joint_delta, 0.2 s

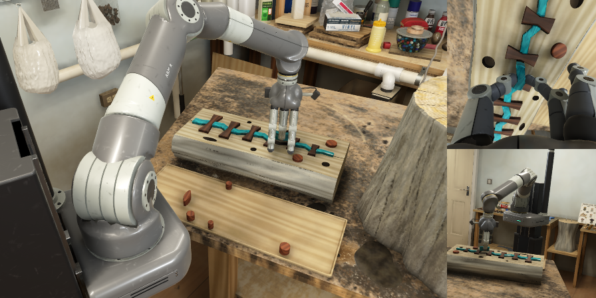R joints -49 56 -45 74 15 79 112, 663 260 157, -2 -4 -100, -67 -74 5, 12, tips 0 -20 175, 30 98 175, 0 16 178, -30 95 176. Torso joints 843. Base. Camera -34 -510 794, 43 70 -57, 85 -52 0

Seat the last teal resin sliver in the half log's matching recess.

R542506525471501548468488t500510496i500500500m500487494r500500500 B500500500
